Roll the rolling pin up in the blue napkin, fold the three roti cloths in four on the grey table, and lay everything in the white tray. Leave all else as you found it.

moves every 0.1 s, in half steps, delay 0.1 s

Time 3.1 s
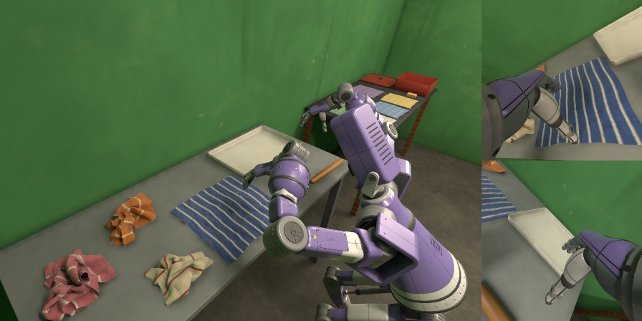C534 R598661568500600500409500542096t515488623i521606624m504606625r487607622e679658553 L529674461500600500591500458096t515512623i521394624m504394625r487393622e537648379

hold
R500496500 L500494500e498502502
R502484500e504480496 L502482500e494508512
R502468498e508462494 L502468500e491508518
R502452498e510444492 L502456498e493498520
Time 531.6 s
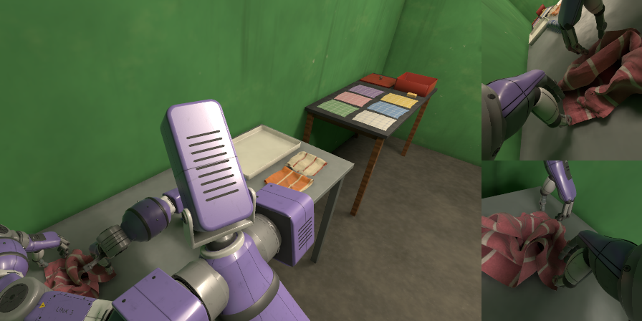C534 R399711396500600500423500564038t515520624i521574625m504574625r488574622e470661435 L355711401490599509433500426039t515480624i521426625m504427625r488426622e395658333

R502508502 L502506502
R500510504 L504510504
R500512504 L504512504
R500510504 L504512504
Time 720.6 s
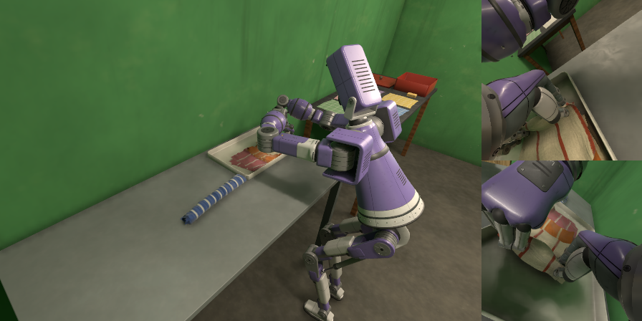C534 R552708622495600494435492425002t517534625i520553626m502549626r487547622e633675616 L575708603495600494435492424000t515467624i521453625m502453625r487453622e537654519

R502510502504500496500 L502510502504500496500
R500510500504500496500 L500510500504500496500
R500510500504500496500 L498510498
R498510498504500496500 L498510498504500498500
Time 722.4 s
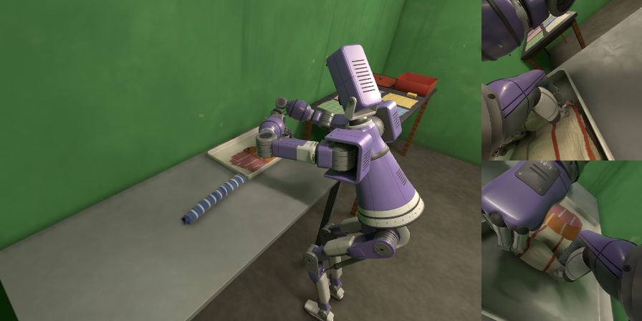C534 R552711622499600499435499424002t517534625i520553626m502549626r487547622e632675615 L575713603499600499435499424000t515467624i521453625m502453625r487453622e536659516

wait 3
Rt502534485
R502504502t502530488i499482492m503491495r500502500 L502502502t503472489i498514493m502506496r500497500
R506504506t500516495i500494497m502501498r500507500 L504502504t502485496i500501498m501497499r500493500
R508504508t499501499i500509500m501510500r500514500 L506502506t500498500i500489501m500488500r500489500
R508504508t498497500i499509499m501510499 L506502506t500503501i500486501m501485501r500487500
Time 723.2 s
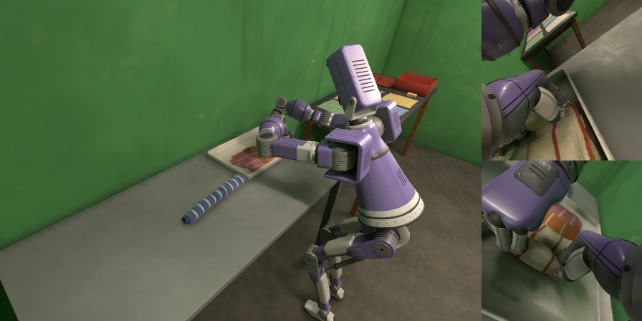C534 R552711622499600499435499424003t517534625i522553626m503551626r487550622e632675615 L575713603499600499435499424000t515466624i522451625m503452625r487451622e536660517

Rt498495500i500509499m501510499 L504502506t500506501i499487500m502487500r500490500
Rt498495500i500506499m501507499r500504500 Lt500505501i499493500m502490500
Rt499499500i500502500m501503500 Lt500502500i499497500m502493500
Ri500499500m500500501
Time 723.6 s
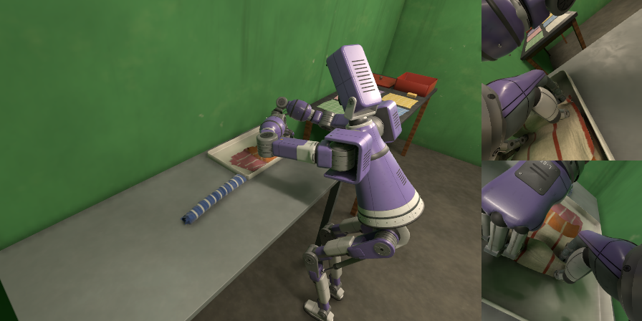C534 R553712623499600499435499424017t515531624i521563625m504563625r487562622e632675616 L576713604499600499435499424017t515469624i521437625m504437624r487438622e537660518

Rt501504499i500499500m500501500r500497500 Li500499500m500496501
Rt501509498i500497499m500498499r500496500 Lt500494499i500502499m499499500r500503500
Rt501513497i500495499m500497499 Lt501487497i500506498m499503500
Lt502480494i500510497m499506499
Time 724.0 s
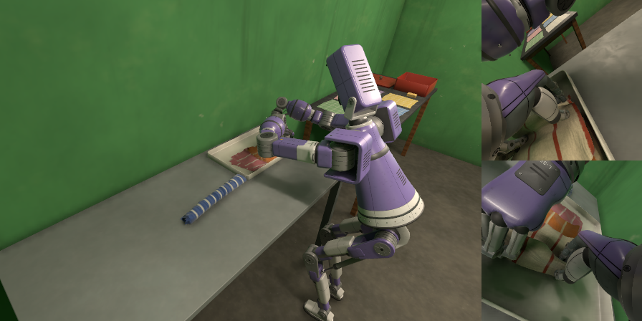C534 R553712623499600499435499424014t515534624i521563625m504564625r487561622e632675616 L576713604499600499435499424019t515468624i521436625m505433625r487438622e537660518

Lt502481493i500511497m500506499
Rt500503499r500498500 Lt501489495i500507498
Rt500501500 Lt501494498i500505499m500501500r500501500
Rt500499500i500499500 Lt501497499i500504499r500502500
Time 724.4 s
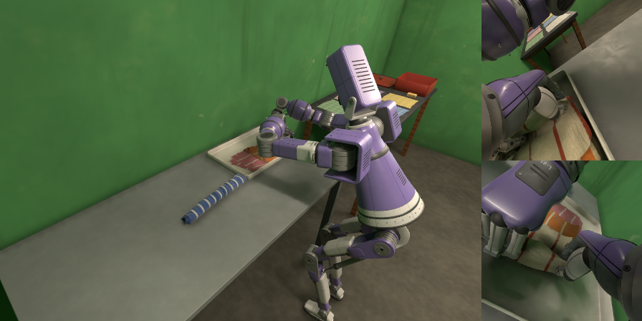C534 R553712623499600499435499424006t515540623i521561625m504561625r487558622e632675616 L576713604499600499435499424001t516456621i521441624m504439624r487440622e537660518

Rt500498501 Lt500500501i500502500m500499501
Lt500502501i500501500
Rt500498501i500501500 Lt500503501r500501500
Rr500499500 Lt500503501i499500500r500501500
Lt500503501
Rm500500501 Lt500503501i500499501m500499501r500501500
hold
Rt500499500
hold
Lr500501500
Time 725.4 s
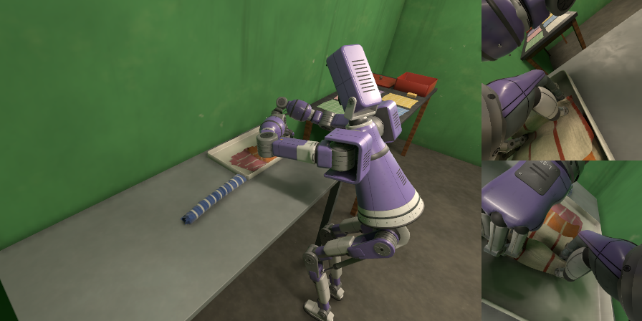C534 R553712623499600499435499424010t515536624i521562625m504561626r487556622e632675616 L576713604499600499435499424008t515462624i521441625m504438625r487443622e537660518

hold
R498496500t500499500m500501500r500502500 Lt500503500i500498500r500499500
R496492498t500496500i500501500m500502500r500506500 Lt500506500i500497500m500498500r500495500
R494494494t500495500i500502500m500503499r500508500 Lt500507500i500496500r500493500
R492498490m500502500 Li500496500
R494504492 Lt500503501
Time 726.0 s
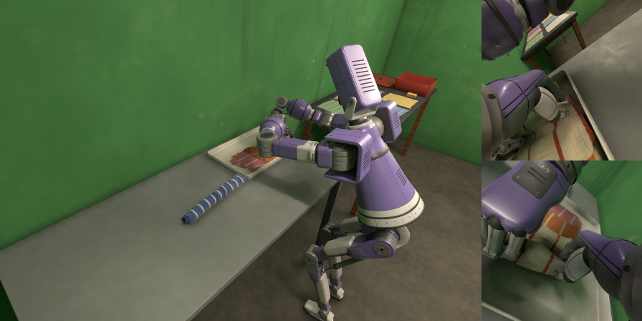C534 R552711623499600499435499424015t515532624i521563625m504563625r487561622e632674616 L576713604499600499435499424014t515467624i521439625m504437625r487439622e537660518

R498508498t500499500 Lm499499501
Li500498500m499498501
hold
Li500500501
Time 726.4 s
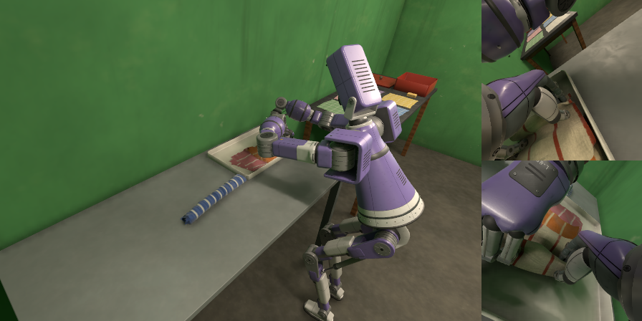C534 R552712622499600499435499424018t515530624i521564625m504564626r487565622e631675615 L576713604499600499435499424019t515470625i521436625m504437625r487436622e537660518

Li500501500
Li500501500
R500502500 L500504500
R500504500 Lm501499501
R500506500 L500504500
R500508500 L500506500
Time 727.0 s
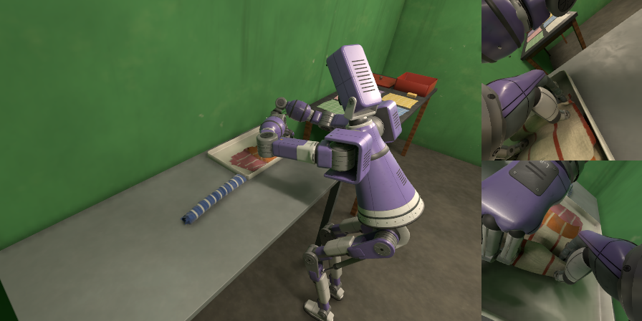C534 R552712622499600499435499424019t515530624i521564625m504564626r487565622e631675615 L576713604499600499435499424019t515470625i521436625m504437625r487436622e537660518

R500508500
hold
Lt500500499
Lm500497501
Ri499501501 Lm500497502
hold
Lt500500501m499497502
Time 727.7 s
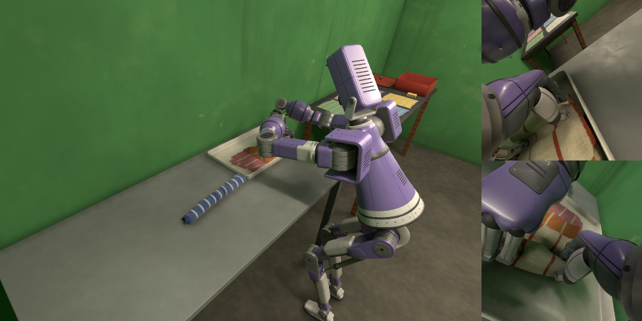C534 R552713622499600499435498424018t515530624i521563625m504564625r487565622e631675615 L576713604499600500435499424018t515470624i521436625m504437625r487436622e537660518

R500508502t500499501 Lt500498500i500502500m499500500r500505500
Lt500493498i500504499m500501499
Lt501492498i500505499m500502499r500505500
Ri501502500 L498506500t500497499i500502499m500501500
Rt500497500i501505500m500503500r500503500
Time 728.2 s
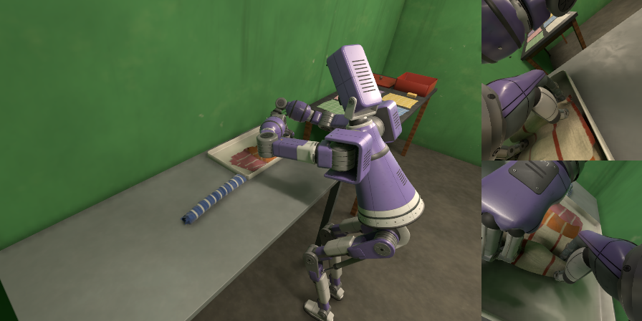C534 R552713622499600499435498424019t515530625i520563626m504564625r487565622e631675615 L576713604499600500435499424011t515465623i521440624m504438624r487441622e537660518

R504506504t500496500 L500504502t500504501i500497501m500498501r500498500
R506506506i500505501m500503500 L502504504t500507501i500494501m500495501r500493500
R506506506t500494500i500507501m500505500r500503500 L504504504t500510501i500491501m500492501r500492499
R506506506t500497500i500506501m500503500 L506504504t500507501i500492501r500493500
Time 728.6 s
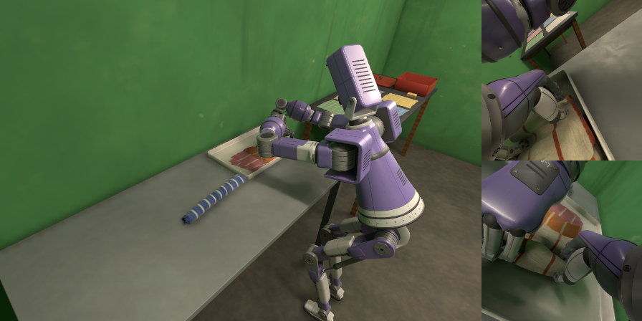C534 R552713622499600499435498424025t515526625i521566625m504566625r487567622e632675615 L576713605499600499435499424013t515467623i521440624m504439624r487439622e537660518

R506506506t500496499i500509500m500505500r500505500 L506504504t500507501i500489501m500490502r500492500
R506506506t500499500i500507500m500502500r500503500 L504506504r500495500
R506506506t500495500i500510500m500505500r500505500 L504506506t500506501i500489501m500490502r500494500
R506506506t500497500m500503500 L504506506t500503500r500497500
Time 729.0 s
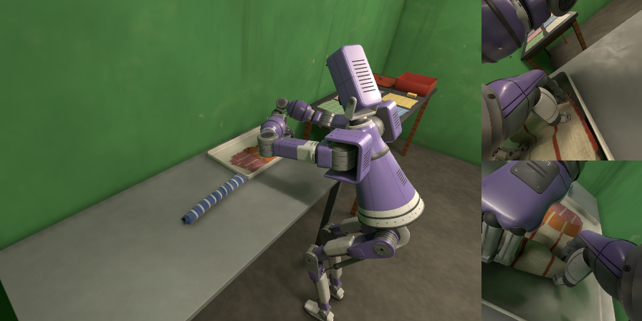C534 R553713623499600499435498424035t515522624i521573625m504571625r487572622e632675616 L577713606499600500435499424031t515476624i521429625m504430625r487430622e538660519

R506506506t500494500i500510500m500506500r500506500 L506506504t500505500i500491500m500489501r500495500
R506506506t500497500i500506500m500503500r500503500 L504508504i500494500r500497500
R506506506t500494500i500508500m500506500r500506500 L504508504t500506500i500493500m501489501r500495500
R504506506t500497500i500505500m500503500r500503500 L504506504
